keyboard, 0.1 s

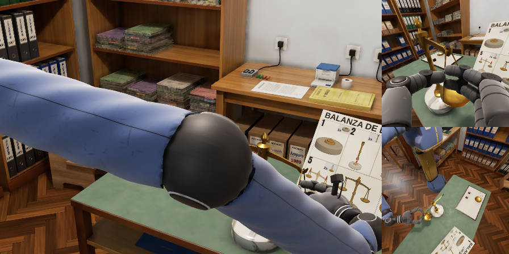R 275 608 953, -30 20 93, 94 24 25, 0, tips 0 -11 158, 15 7 160, -15 7 160. Base. Camera 1670, 0 41 91, 100 0 0

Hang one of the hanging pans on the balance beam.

-
